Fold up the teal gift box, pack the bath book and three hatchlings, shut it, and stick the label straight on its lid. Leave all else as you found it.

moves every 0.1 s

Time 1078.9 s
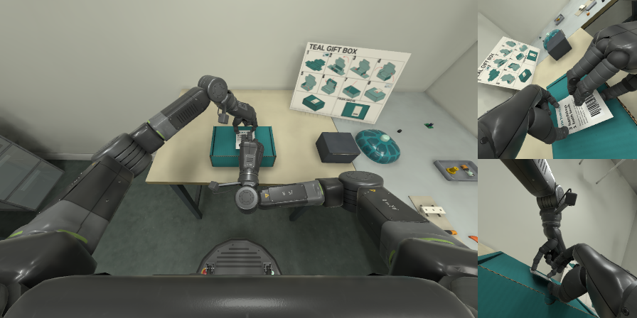C556 R508613344504550587509413549026t515524624i524565626m507564625r490541564l478540558e583601291 L508617364499600509401500483027t515482625i515424626m507456575r490460566l479461560e430582305 E500552

Rr500500502l500500502
R500499495t502502500
R500499490t502502500l501500501e501507494
R499498485t501502500r500499501e501514488
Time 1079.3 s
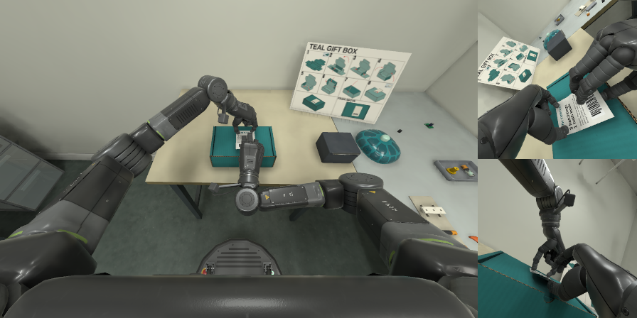C556 R508613342504550587509414549023t517526624i524565626m507564625r490541565l479540559e583602290 L508617364499600509401501483025t516481624i516424625m507456575r490460566l479461560e430582305 E500552

R499497480t500502500e501518483 Lt501497499i499499500
R500497480t499502500e501518482
R501498481t499502500e502517481 Lt500498499
R504494482t499502500e504515481 Lt500499500
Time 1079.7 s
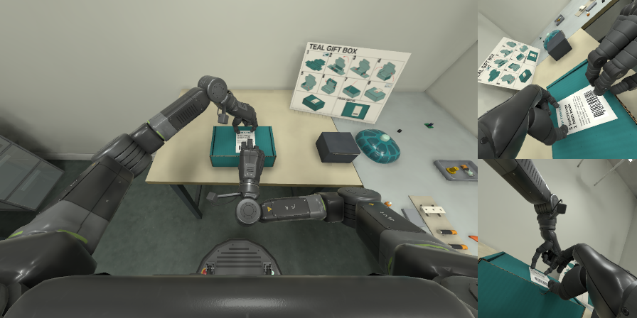C556 R508612334504550586509414550021t516528624i524565626m507564625r490540566l479540559e583609284 L508617364500600509401501483025t516480624i515424625m507456575r490460566l479461560e430582305 E500552

R508489483t499501500e508512480
R515483488498498500500e518505483 Lt500500501
R524479494495495499500
R530480503492491498500
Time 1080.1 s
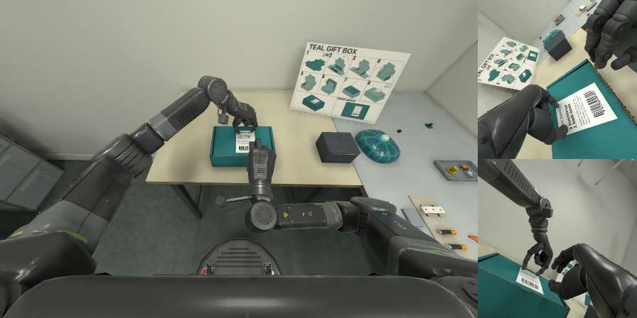C556 R515605330501554584506416554020t515529624i524565626m507564625r490540566l479540559e590611277 L508617364499600509401501483025t515480624i515424625m507456575r490460566l479461560e430582306 E500552

R533485509489488497500 Lt500501501
R532488512487487496500 Lt500502500i501500501
R532489513486486496500e555450491 Lt500502500
R531490513486486496500e552445487 Lt500502500
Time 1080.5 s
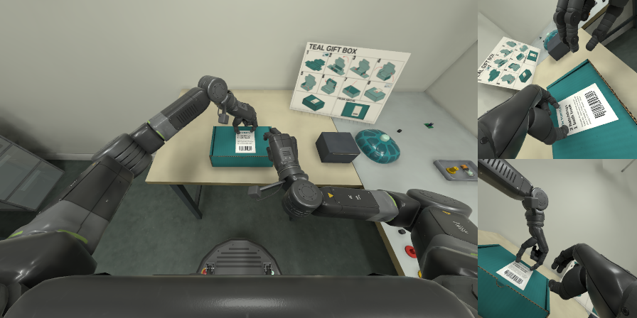C556 R528601334489569572489428568020t515529624i524565626m507564625r490540566l479540559e612595275 L508617364499600509401501483025t516481624i515426626m507456575r490460566l479461560e430582305 E500552

R531491514486486496500e547443481
R529493514487486495500e540447477 Lt499502500i500498500
R529494515488485495500 Li500497500
R529496516488485495500
